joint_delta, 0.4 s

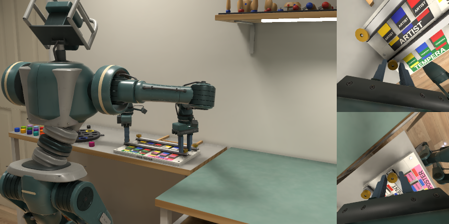R joints 84 85 -99 119 -98 77 -24, 349 -384 52, 0 0 -100, -86 51 0, 33. L joints 82 3 -95 90 82 -85 25, 392 -71 53, 0 0 -100, -89 -46 0, 33. Torso joints 362. Base. Camera -1063 -906 514, 90 38 -19, 39 -92 1

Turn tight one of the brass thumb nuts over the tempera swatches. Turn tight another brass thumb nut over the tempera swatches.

R568494433497507499213467 L503501500501504500788467 T498 B500500500
